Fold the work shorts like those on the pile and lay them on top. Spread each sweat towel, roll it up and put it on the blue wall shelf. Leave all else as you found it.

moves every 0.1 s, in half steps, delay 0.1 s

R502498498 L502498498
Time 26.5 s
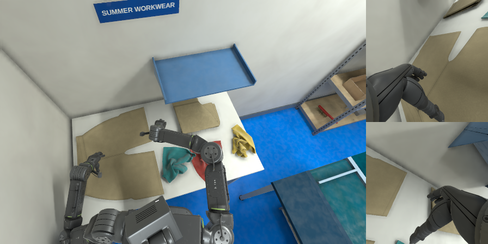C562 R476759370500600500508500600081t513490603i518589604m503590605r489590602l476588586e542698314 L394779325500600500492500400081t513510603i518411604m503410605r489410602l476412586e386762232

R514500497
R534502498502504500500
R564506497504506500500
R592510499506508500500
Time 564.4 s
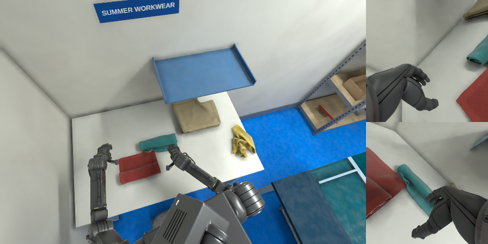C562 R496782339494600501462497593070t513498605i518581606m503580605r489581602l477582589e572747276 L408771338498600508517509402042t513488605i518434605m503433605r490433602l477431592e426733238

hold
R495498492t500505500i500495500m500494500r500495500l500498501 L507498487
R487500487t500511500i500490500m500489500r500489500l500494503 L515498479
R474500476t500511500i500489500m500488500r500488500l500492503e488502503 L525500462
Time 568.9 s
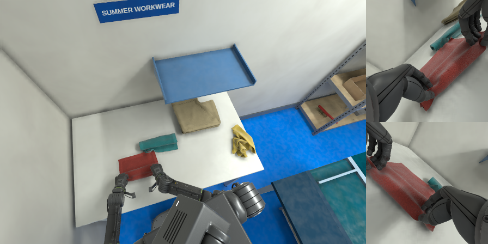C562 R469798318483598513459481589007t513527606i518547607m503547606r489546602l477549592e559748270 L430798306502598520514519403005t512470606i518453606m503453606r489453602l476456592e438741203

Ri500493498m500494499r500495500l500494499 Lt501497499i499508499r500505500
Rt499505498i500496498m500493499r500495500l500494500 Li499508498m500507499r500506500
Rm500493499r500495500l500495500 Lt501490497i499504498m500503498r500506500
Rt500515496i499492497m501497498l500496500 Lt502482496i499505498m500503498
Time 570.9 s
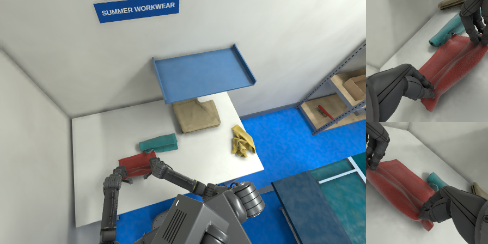C562 R467791325493598483465513593001t514530606i519544606m503542605r489538602l476540592e548746279 L428791313508599488516486402001t512471607i519457606m503457605r490462602l477460592e433740221

R487486549476500498500e473478570 L486486553477500494500
R488490551478500500500e476472578 L486490555479498493500
R486494555480500499500e478466580 L486496557484498495500
R486500557484502499500e478464578 L486500557488500497500
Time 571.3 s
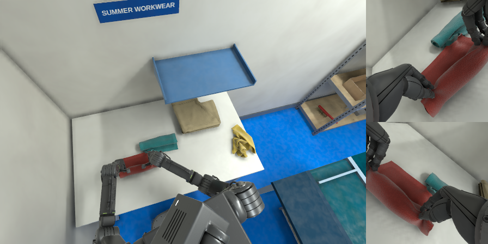C562 R465790333494595471466526590000t514530606i519544606m503542605r489538602l476540592e544742291 L425790322512596476516474405001t512471607i519457606m503457605r490462602l477460592e432737236

R486506557488502499500e475462572 L486506555490500499500
R488510553e476464558 L487508549494500498500
R491512543 L491512541
R496510528 L494510527
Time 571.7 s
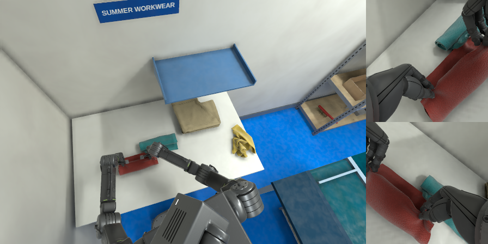C562 R462792342495594465467531589000t514530606i519544606m503542605r489538602l476540592e540736301 L423792330514595471516469406001t512471607i519457606m503457605r490462602l477460592e432733248

R499506514
L500500504
hold
hold
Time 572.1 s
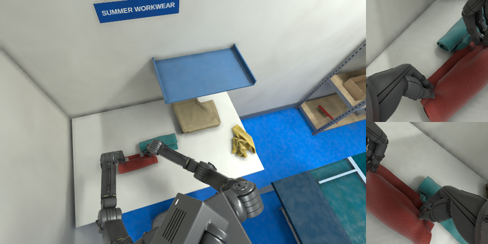C562 R462793343494594466467531589000t514530606i519544606m503542605r489538602l476540592e539735302 L422792332514595471516469406001t512471607i519457606m503457605r490462602l477460592e433732250

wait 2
R500498500 L500498502498500500500
R500498504498500500500 L498498506
R499498508 L497500512496500500500
R499498510496500498500 L495502518494500498500
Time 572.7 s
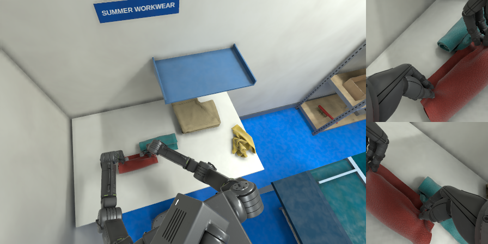C562 R462792344494594465467531589000t514530606i519544606m503542605r489538602l476540592e539734303 L422792333514595471516469406001t512471607i519458606m503457605r490462602l477460592e433731252

R499500512496500498500 L496500522494500498500
R497500512496500498500 L496500522494500498500
R497498512496500498500 L496502522494500500500
R497498512496500498500 L496502522494500500500
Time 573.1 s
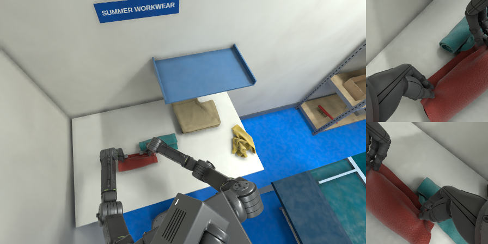C562 R461793346495593463467533588000t513530606i519543606m503542605r489538602l476540592e536732304 L421793337515593467515465408001t512471607i519458606m503457605r490462602l477460592e434727259

R499500512496500498500 L495506520492500501500
R499502512496500498500e483478519 L497506518492500499500
R499502510496500498500e487478521 L497506516
R499502508e489480521 L499504512496500500500
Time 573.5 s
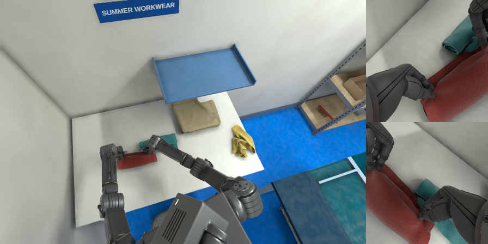C562 R460793348496592461467536587000t513530606i519543606m503542605r489538602l476540592e534730307 L420794340515592463515461409001t512471607i519458606m503457605r490462602l477460592e436721268

R500500506498500500500
hold
hold
hold
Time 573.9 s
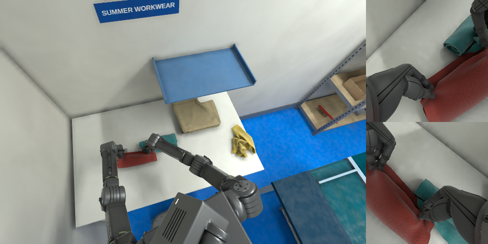C562 R460793349497591459468537587000t513530606i519543606m503542605r489538602l476540592e533728308 L419795342515591462515460410001t512471607i519458606m503457605r490462602l477460592e437719271

hold
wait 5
R502500502504500500500t501520492i498491496m500497498r500502500l500502500 L502498500504500502500t502478493i498507497m500503498r499498500l499498500
R500502504506500502500t500509496i499500499m500505499r500508500l499508501 L502498504506500502500t501493497i499494500m500492500r499489501l497488502
R498502506508500501500t499495498i499510500m500513500r500515500l499515501 L500498504510500503500t501511499i500479502m500481501r498477501l498477501
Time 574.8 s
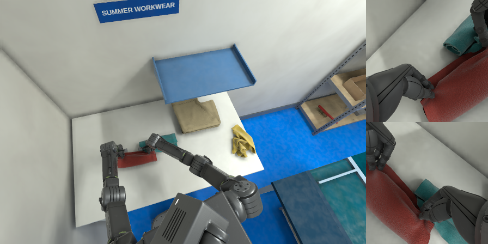C562 R460793350497592460468536587001t513530606i519544606m503543605r489539602l476541592e533728308 L419795342515592463515461409001t511471607i518458606m503456605r489460602l477459592e437719270

R498500504510498503500t500490498i499514499m500514500r500515500l500517500 L500498504510502503500t501517498i500480500m500479500r500475500l501476500
R500498504510498503500t500488499i499513499m500511500r501509499 L500500504512502503500t501520498i499479498m500484500r501483499
R500498502510500503500t500493500i500507500m500505500r500507500l501506499 L502500504512500503500t500511499i499489497r502491499l502492498
R500498500510500503500l501503500 L502498504512500503500t500504500i500494499
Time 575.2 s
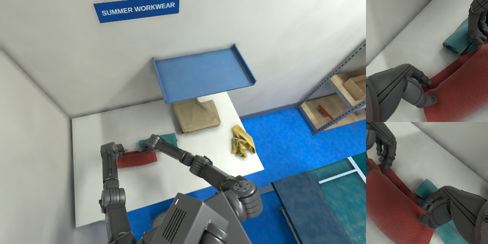C562 R459794351496594465466531589023t513521604i518557605m503557605r490554602l476558592e534729308 L419795343513594468515467407039t513487605i518436606m503435605r489435603l476433593e436722268

R502498498510500501500 L502496504512500505500i500499500
R502498496510500501500 L502498504512500505500
R502496496510500501500 L502498504512500503500t500499500
R502496496510500503500 L502498502512500503500
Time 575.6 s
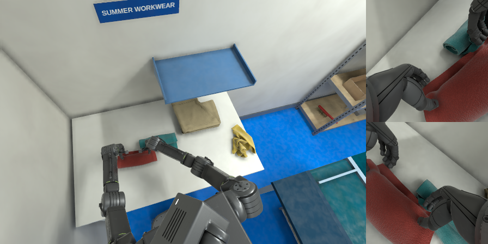C562 R459794351495595471466526591025t513520604i518558605m503558605r489558602l477560592e536731307 L419795345511596475516473405043t512489605i518433606m503433605r490433602l477431592e436724265

R502496496510500503500 L500498502512500503500
R504496496510498503500 L502498502512500503500
R504496496510498501500 L502498498512500503500
R504490494512498501500 L504490496510500503500
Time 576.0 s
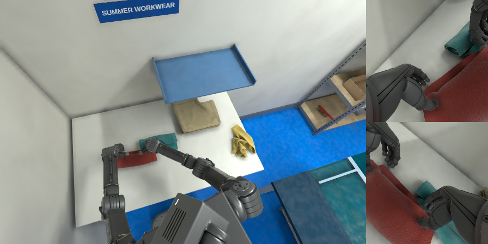C562 R459793351493597476465520592025t513520604i518558605m503558605r489558602l477560592e538732306 L419796346509598482516480403043t513488605i518433606m503433605r490433602l477431592e436727261

R505480490512498501500 L505480488510500503500
R509468481516498503500 L506470477514500503500
R514462473518498505500 L512462465518500503500
R526462468520498505500 L515464455520502503500
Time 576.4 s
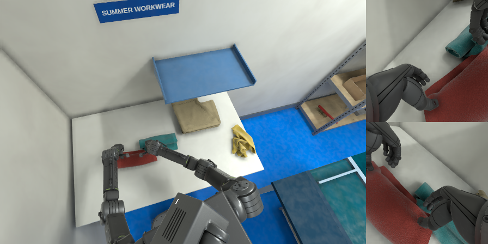C562 R460790349493598484464512593025t513520604i518558606m503558605r489558602l477560592e543735304 L419792344507599489517487402043t513488605i518433606m503433605r490433602l477431592e434732253

R534468465518498505500 L516468449518502503500
R536478471514498503500 L515478453516500503500
R532486478510500501500 L513486463512500501500
R521492486506500502500 L508492475
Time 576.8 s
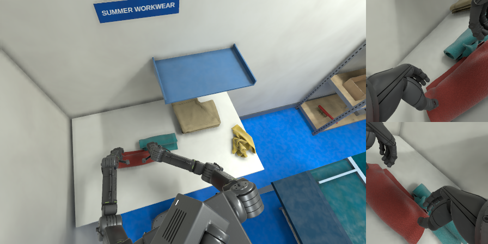C562 R465785345490599494463502593025t513520604i518558606m503558605r489558602l477560592e551738301 L421788337505600499517498401042t513488605i518433606m503433605r490433602l477431592e433737240

R512498493 L505496488
hold
hold
hold
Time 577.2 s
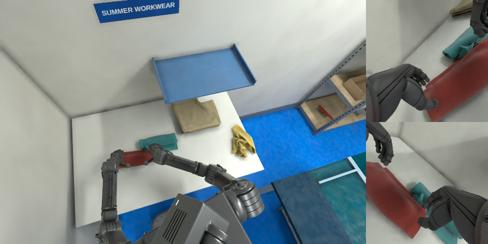C562 R467785344490599496463500593025t513520604i518558606m503558605r489558602l477560592e553739300 L422787335505600501516500401042t513488605i518433606m503433605r490433602l477431592e433737238

hold
hold
R502498498
L502500500
hold
hold
L502498500
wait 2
B504498499
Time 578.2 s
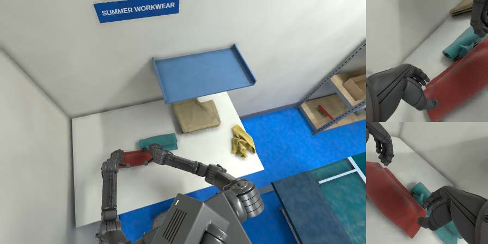C562 R467785344490599496463500593025t513520604i518558606m503558605r489558602l477560592e553739300 L422787335506600501516500401042t513488605i518433606m503433605r490433602l477431592e433737238

B514494496
B526489492
B533486489
B533485489
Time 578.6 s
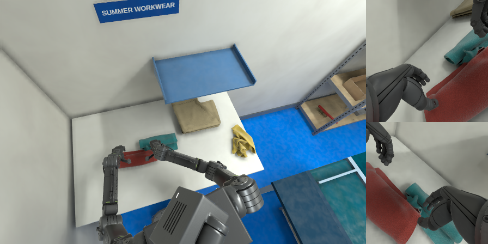C562 R469785355490599496465500594025t513520604i518558606m503558605r489558602l477560592e554739310 L424787347506600501514500401042t513488605i518433606m503433605r490433602l477431592e433737251

B525489492
B512495496
hold
hold
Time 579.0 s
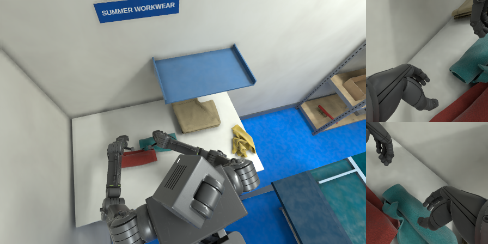C562 R471785364489599496467500594025t513520604i518558606m503558605r489558602l477560592e555739317 L426787357505600500513500401042t513488605i518433606m503433605r490433602l477431592e433738258

hold
L498502506500500500500
hold
R502500504500500500500 L502500504
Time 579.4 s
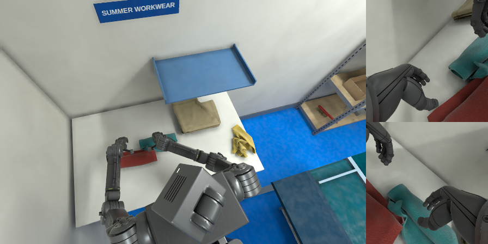C562 R470785363490599496467500594025t513520604i518558606m503558605r489558602l477560592e555739317 L425788356506600501513500401042t513488605i518433606m503433605r490433602l477431592e433737259

hold
hold
hold
hold
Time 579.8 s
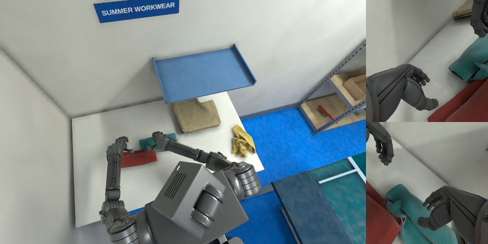C562 R471785363490599497467500594025t513520604i518558606m503558605r489558602l477560592e555739317 L425787356505600501513500401042t513488605i518433606m503433605r490433602l477431592e433737259

hold
hold
R508498505t500498500i500502500m500503500r500503500l500502500 L503498486
R517498511t500492500i500508500m500508500r500509500l500508500 L504498472
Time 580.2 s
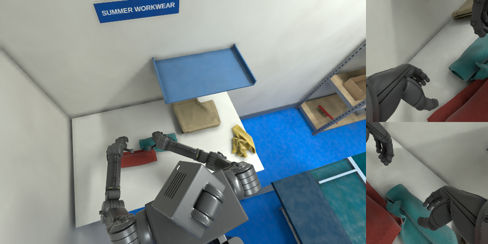C562 R471785364490599496467500594026t513520604i518559606m503559605r489559602l477561592e555739317 L425787356505600501513500401042t513488605i518433606m503433605r490433602l477431592e433738258

R526500522498500498500i500508500m500508500 L505498454
R534500530 L508498443502500500500
R539502537498500496500 L509500433
R541502539498502496500 L509500429502498500500
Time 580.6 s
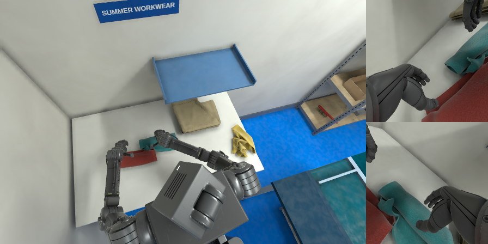C562 R475785368491599495467501594041t513513604i518566606m503567605r489567602l477568592e558738319 L426787348505600502513501401042t513488605i518433606m503433605r490433602l477431592e432739249

R541506539 L509500427
R539508539496502496500 L509500427502498500500
R537514539496502496500 L507502427
R531518540496502494500 L509506431502500502500
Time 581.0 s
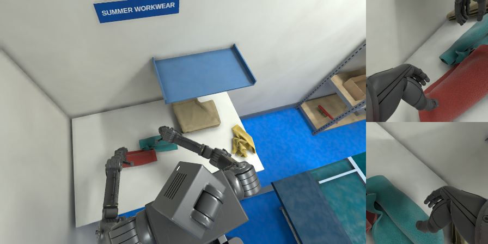C562 R482787375493600493468504595042t513512604i518567606m503567605r489567602l477568592e561737322 L427787336505600503514502401042t513488605i518433606m503433605r490433602l477431592e432740237

R523526536492502495500 L508514441508498501500
R512534529487504493500 L507526453512498503500
R505542520485506493500 L506544470518498503500
R501546512483506493500 L503554482520500503500
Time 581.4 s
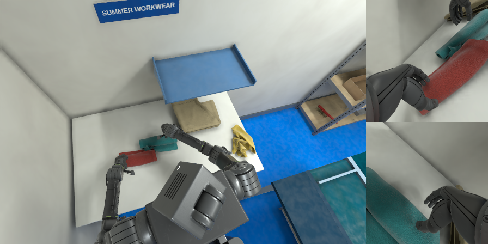C562 R484792380497599487470511595042t513512604i518567606m503567605r489567602l477568592e557735324 L428791328504600509515509401042t513488605i518433606m503433605r490433602l477431592e434740227

R500544506486504495500 L503552490520500503500
R500534502490502497500 L502538494516500503500
R502520500 L502522496
L502510498506500502500
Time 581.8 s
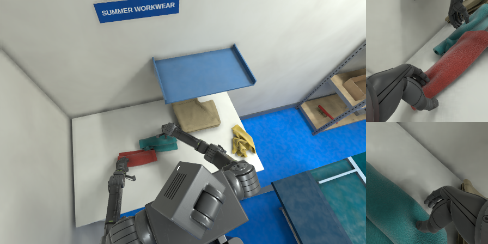C562 R484798381499598480472519594042t513512604i518567606m503567605r489567602l477568592e553734325 L428798327502598519514518403043t513488605i517433606m503433605r490432602l477431592e436741224

Lr499501500
hold
Lm501500500
hold
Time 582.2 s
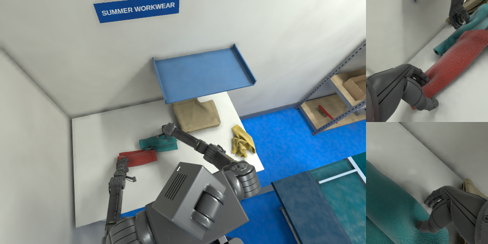C562 R484799381499598480472519594042t513512604i518567606m503567605r489567602l477568592e552734325 L428798327502598521514520403042t513488605i517433605m503433605r489433602l477431592e437741224

Lm501500500
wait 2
Lr500501499
R502500498t500505500i500495500m500496500r500495500l500498500 Lt500495500i501505500m500504501r500505500l500505500
R504500494m500495500l500497500 L502502506i500505500l500506500
R503498490t500505500i500494500r500495500 L503500510t500495500i500505500m500505500r500505500l500506500
